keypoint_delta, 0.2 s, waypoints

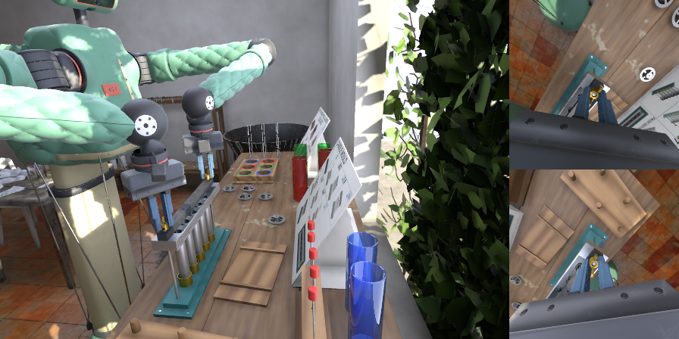R -213 292 559, 0 100 0, -77 0 -64, 15. L -164 293 848, -1 100 0, 97 0 23, 15. Camera 510, -2 32 95, 100 7 0

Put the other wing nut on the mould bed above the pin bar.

R499502500499500490502500510 L500501500496501493509501506
